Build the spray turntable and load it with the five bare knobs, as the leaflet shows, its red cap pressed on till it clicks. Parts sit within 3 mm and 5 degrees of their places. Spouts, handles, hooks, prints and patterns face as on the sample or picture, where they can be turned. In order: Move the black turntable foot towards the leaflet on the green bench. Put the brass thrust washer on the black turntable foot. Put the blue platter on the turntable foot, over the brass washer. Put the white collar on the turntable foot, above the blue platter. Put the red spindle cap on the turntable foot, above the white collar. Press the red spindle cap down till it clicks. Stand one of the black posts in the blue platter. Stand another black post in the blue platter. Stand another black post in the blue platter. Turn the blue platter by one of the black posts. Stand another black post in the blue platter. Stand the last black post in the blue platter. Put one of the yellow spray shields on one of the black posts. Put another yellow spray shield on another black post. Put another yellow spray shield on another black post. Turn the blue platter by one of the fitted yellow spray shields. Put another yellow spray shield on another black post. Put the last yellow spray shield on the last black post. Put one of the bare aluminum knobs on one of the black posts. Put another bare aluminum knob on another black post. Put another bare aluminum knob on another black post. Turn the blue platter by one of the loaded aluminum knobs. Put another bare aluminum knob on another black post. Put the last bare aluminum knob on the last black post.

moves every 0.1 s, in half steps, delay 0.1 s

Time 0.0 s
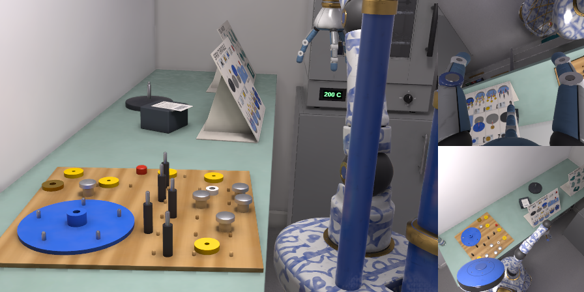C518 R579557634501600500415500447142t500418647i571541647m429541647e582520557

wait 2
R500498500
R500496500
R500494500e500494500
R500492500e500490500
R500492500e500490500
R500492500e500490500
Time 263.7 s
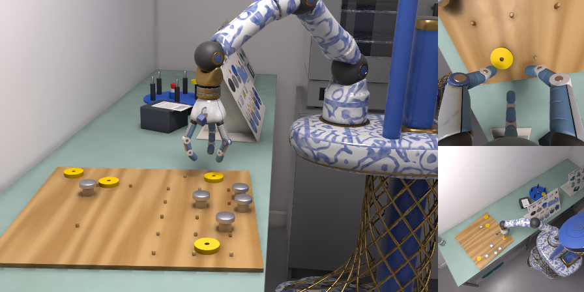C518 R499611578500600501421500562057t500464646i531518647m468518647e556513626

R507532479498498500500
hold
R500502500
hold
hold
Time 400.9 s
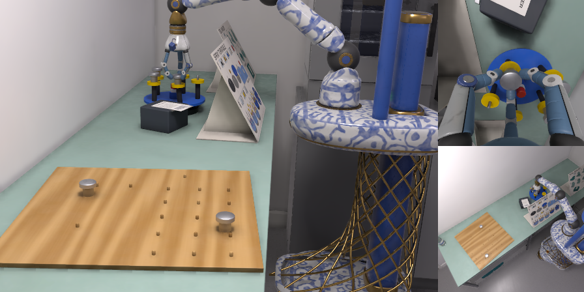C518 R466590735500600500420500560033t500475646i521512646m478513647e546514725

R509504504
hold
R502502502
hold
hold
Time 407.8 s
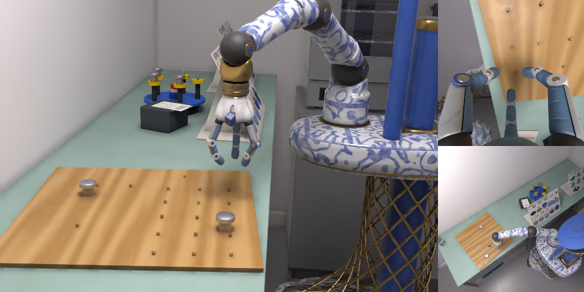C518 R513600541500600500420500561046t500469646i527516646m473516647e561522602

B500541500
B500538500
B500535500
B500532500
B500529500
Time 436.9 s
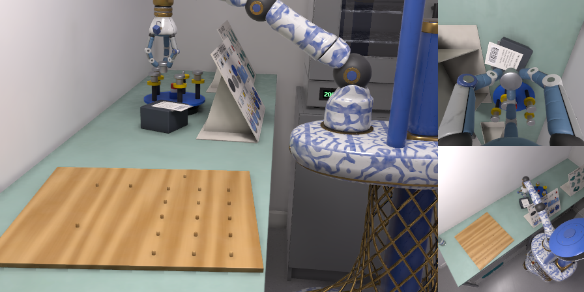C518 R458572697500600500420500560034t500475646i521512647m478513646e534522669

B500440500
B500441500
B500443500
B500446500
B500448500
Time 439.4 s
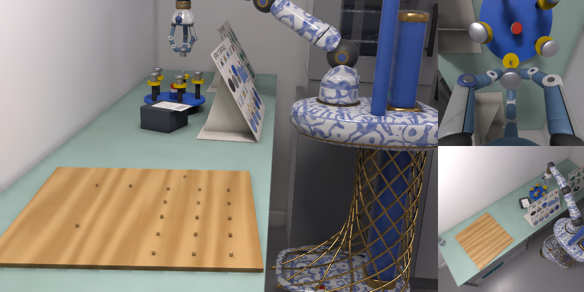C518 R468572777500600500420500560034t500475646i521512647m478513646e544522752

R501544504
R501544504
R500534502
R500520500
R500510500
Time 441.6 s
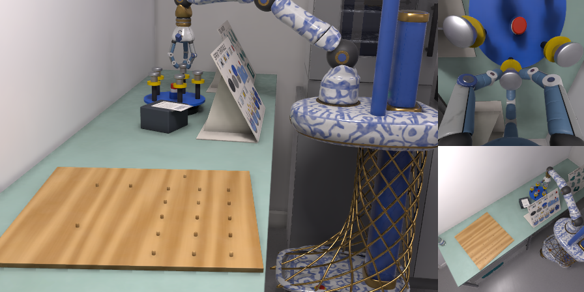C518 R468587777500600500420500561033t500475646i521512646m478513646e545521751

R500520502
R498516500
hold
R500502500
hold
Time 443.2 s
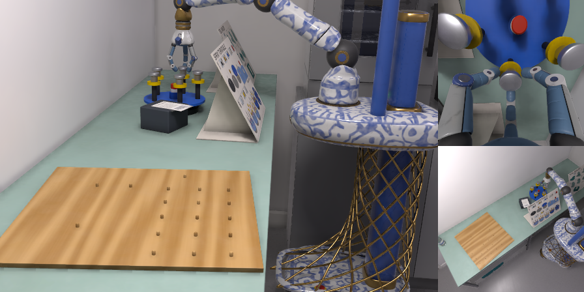C518 R468591778500600500420500561051t500466646i529516646m471517646e544521751

hold
R500492500
R500478500
R502456500
R502434498
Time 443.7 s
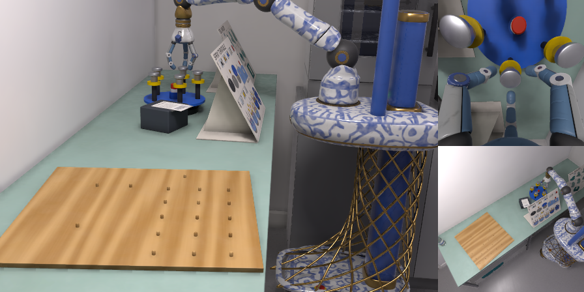C518 R468586778500600500420500561057t500464646i532518646m468518646e545521751

R502422482
R502420451
R504428425
R505440409
R504454413
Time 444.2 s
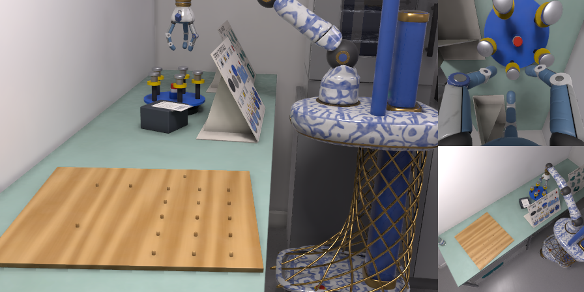C518 R469566763500600500421500561057t500464646i532518646m468518646e547515745

R504466431
R503480458
R499492484
hold
R500500500
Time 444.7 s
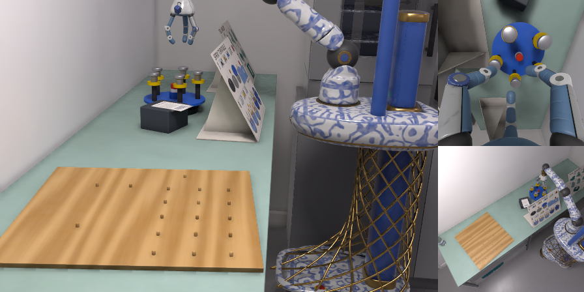C518 R469560753500600500421500561057t500464646i532518646m468518646e548513740

hold
hold
hold
hold
hold
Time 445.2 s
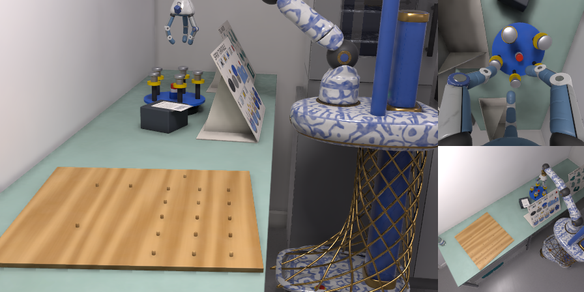C518 R469560752500600500421500561057t500464646i532518646m468518646e548514740

hold
hold
hold
hold
hold
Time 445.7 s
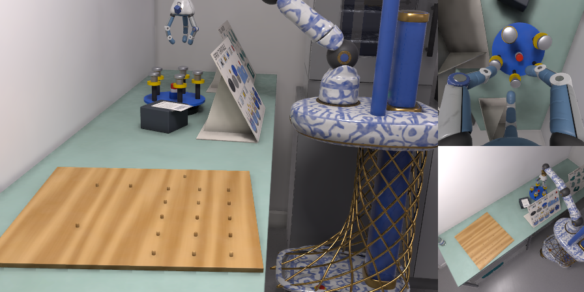C518 R469560752500600500421500561057t500464646i532518646m468518646e548514740

done
